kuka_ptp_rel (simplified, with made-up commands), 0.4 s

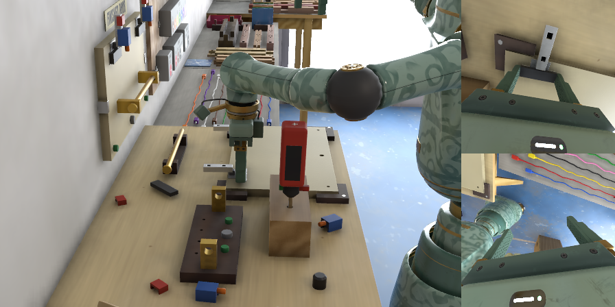R joints 124 65 -86 105 -130 146 -48, 436 -345 281, 0 1 -100, 57 -82 -1, 110. L joints 92 41 -90 88 -128 102 22, 550 230 32, 0 0 -100, 10 -99 0, 69. Torso joints 269. Base. Camera 391 1494 593, 13 -92 -38, -99 -14 0

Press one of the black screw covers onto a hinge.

R: PTP_REL {A1 0.13, A2 0.30, A3 0.08, A4 0.39, A5 0.04, A6 0.11, A7 0.05}
L: PTP_REL {A1 1.49, A2 0.38, A3 -0.03, A4 0.95, A5 0.31, A6 1.56, A7 -0.20}
L: GRIP(63.2)
